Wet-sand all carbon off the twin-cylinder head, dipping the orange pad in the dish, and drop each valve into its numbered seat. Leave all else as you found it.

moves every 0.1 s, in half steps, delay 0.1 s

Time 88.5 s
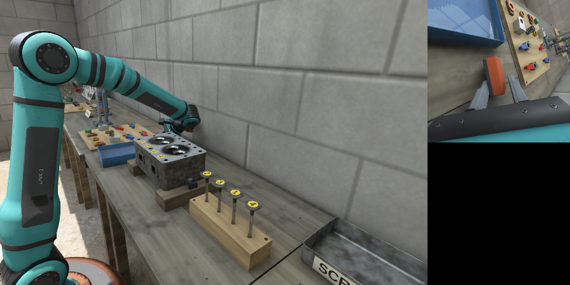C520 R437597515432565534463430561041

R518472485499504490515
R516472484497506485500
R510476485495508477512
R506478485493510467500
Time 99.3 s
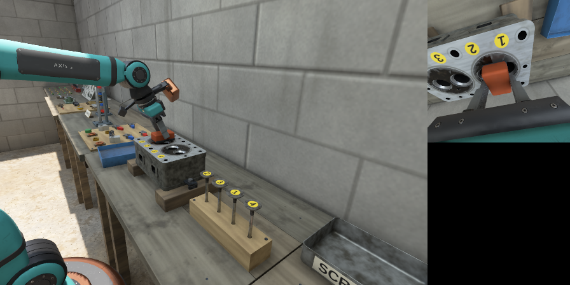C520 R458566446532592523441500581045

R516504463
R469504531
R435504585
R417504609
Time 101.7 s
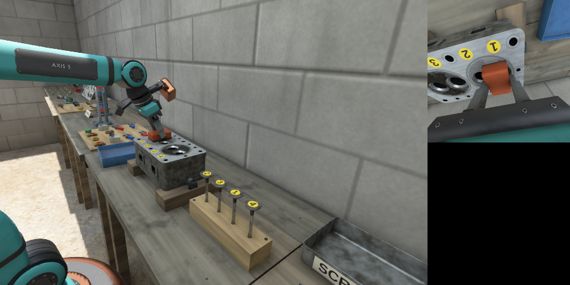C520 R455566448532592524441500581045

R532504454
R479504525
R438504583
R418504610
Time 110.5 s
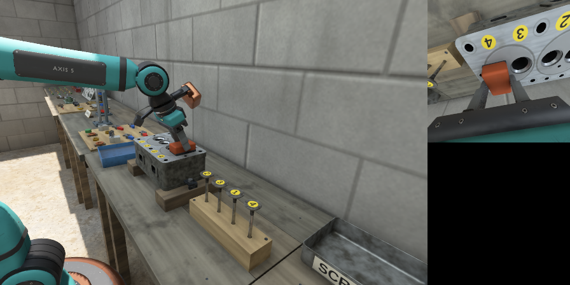C520 R477566424533592522442501581045

R424504600
R451504564
hold
hold
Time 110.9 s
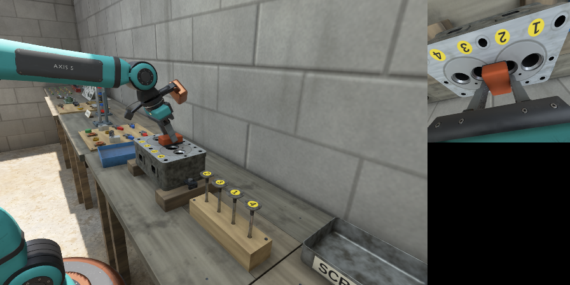C520 R465566440533592522442501581045

hold
hold
R499480506499496502500
R506456515499490502500
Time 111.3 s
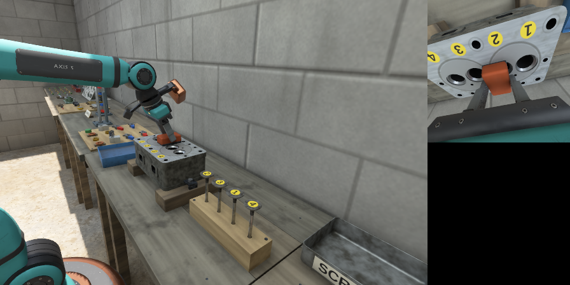C520 R464566441533592523441501581045

R529440534500478500500
R550440555502466501500
R565458568502458501500
R570478573500454500500
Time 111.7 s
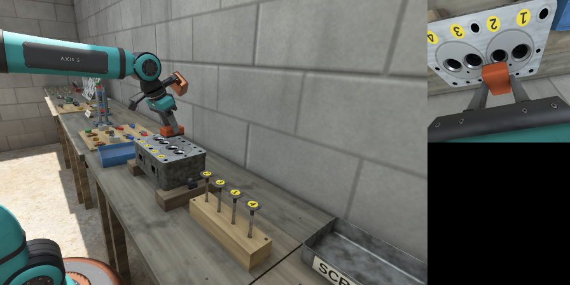C520 R468559446530592526433501575045

R566498571501452498500
R560512565501450498500
R554522560502450501500
R551530556502450501500
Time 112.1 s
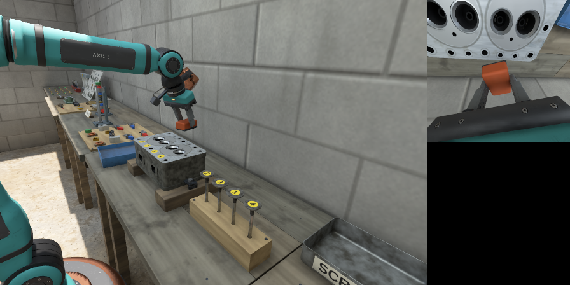C520 R479557458522592533416501554045

R547540551502450501500
R544548549500450500500
R538556544500450500500
R535562540500450500500
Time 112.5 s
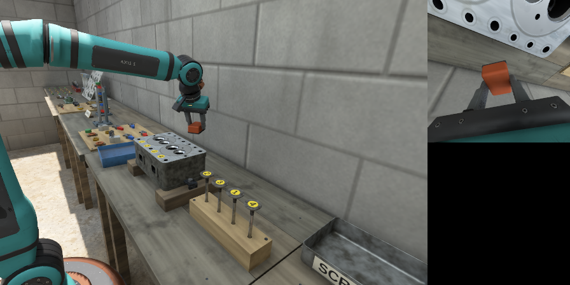C520 R487564467511592538404500527045

R531568535502452501500
R526576531502452501500
R522588526502452501500
R518598521500452500500
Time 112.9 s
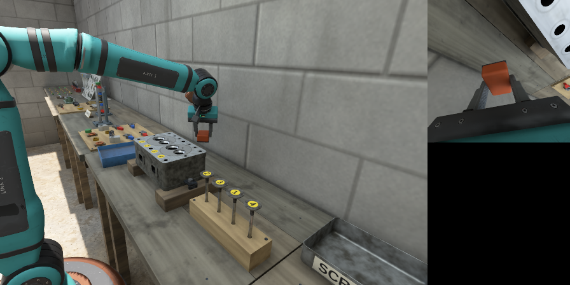C520 R493575473500592539400500499045

R512606516500456500500
R508606511500464500500
R503590504500476500500
R500568500500488500521
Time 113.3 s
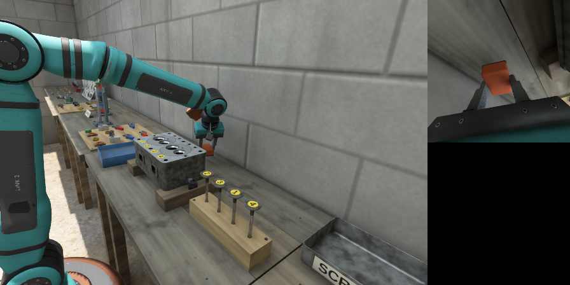C520 R496592477490592538403500474045

R498536499
hold
R498504499
hold
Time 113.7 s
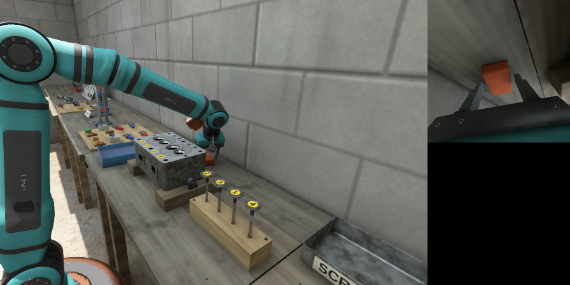C520 R496601477488592537405500469066

hold
hold
R498470499
R498440499
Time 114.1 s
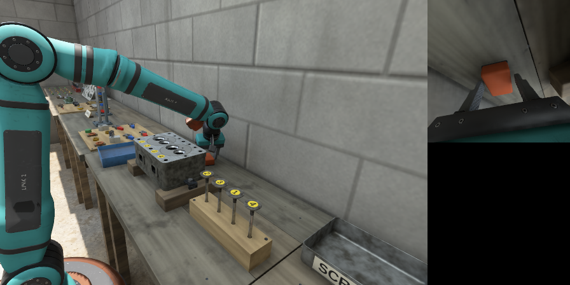C520 R496602477488592537405500469066

R499414490500506500500
R500408479500514500500
R502412460500528500500
R502422442500538500500
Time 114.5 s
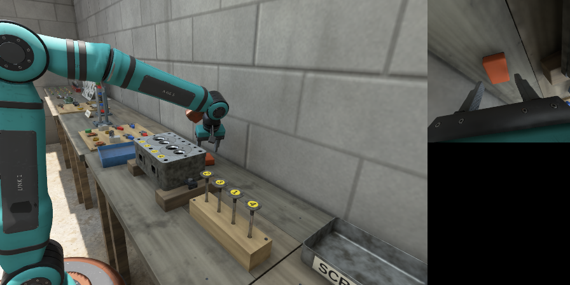C520 R496591476489592538404500472066

R503434429498546499500
R504444427499548497500
R503452429498550499500
R502458430498550499497
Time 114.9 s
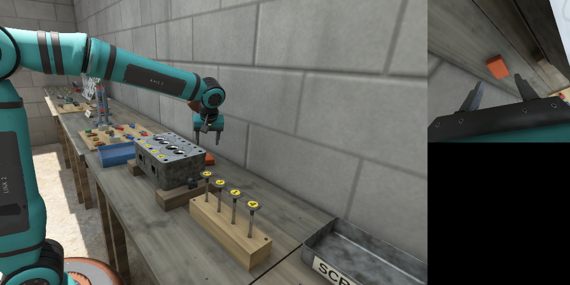C520 R497579465498592539400500495066

R503464433498550499500
R505466434498550499500
R504470436500550500500
R504470436500550500500
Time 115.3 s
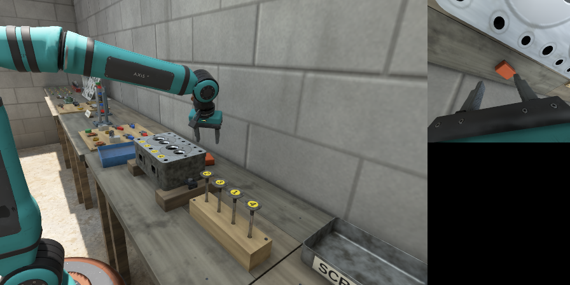C520 R497573454509592537403500524063

R502472435498552499500
R502474435498550499500
R501476436498550499497
R504476436498550499500
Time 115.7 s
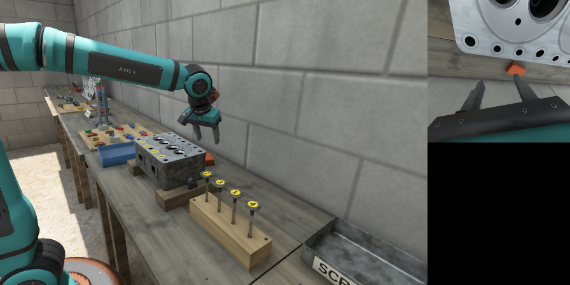C520 R498569444519592533414500551063

R503478437498550499500
R502478435498550499500
R500480434498550499500
R501480432498550499500
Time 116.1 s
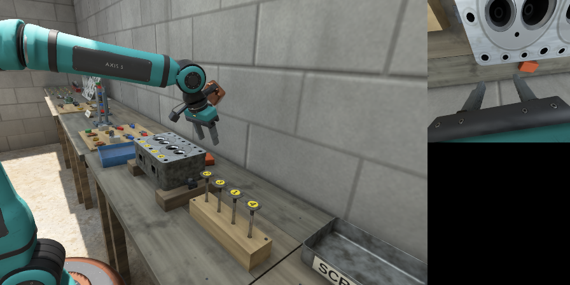C520 R499565433527593526432500573060

R500482434500550500500
R501482432500550500500
R500484429500552500500
R499484427498552499500
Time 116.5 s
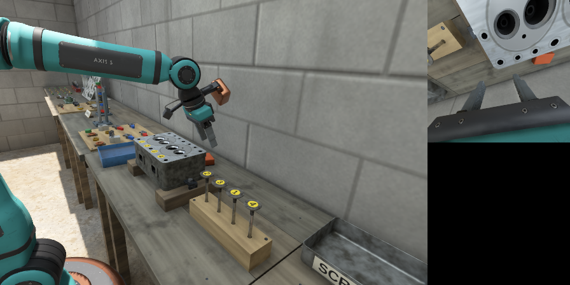C520 R499563422533593517456499590060

R499484424498550499500
R500486422498550499500
R500490418497550501500
R498492412499550502500
